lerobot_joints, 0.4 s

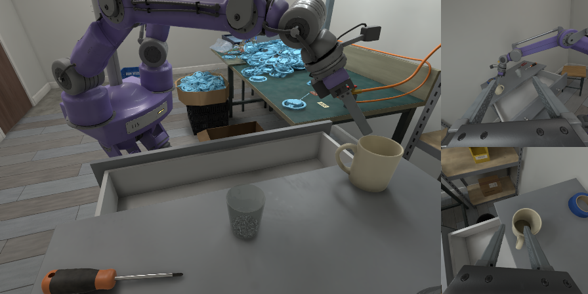R joints -3 48 85 13 47 158, 784 -96 977, 57 20 -79, 33 -94 0, 41. L joints 36 15 90 81 109 67, 461 248 1232, 26 -95 -18, -95 -22 -21, 80. Torso joints 289. Camera 767 -623 1226, -44 70 -56, 86 51 -4
{"right_j1.pos": -2.8, "right_j2.pos": 47.9, "right_j3.pos": 85.4, "right_j4.pos": 13.1, "right_j5.pos": 46.9, "right_j6.pos": 157.6, "right_grip.pos": 51, "left_j1.pos": 36.0, "left_j2.pos": 14.9, "left_j3.pos": 90.4, "left_j4.pos": 81.4, "left_j5.pos": 109.3, "left_j6.pos": 67.4, "left_grip.pos": 100, "t1.pos": 288.7}

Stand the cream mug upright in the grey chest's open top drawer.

{"right_j1.pos": -3.6, "right_j2.pos": 57.6, "right_j3.pos": 83.4, "right_j4.pos": 12.4, "right_j5.pos": 46.6, "right_j6.pos": 158.7, "right_grip.pos": 51, "left_j1.pos": 36.0, "left_j2.pos": 14.9, "left_j3.pos": 90.4, "left_j4.pos": 81.4, "left_j5.pos": 109.3, "left_j6.pos": 67.4, "left_grip.pos": 100, "t1.pos": 288.7}
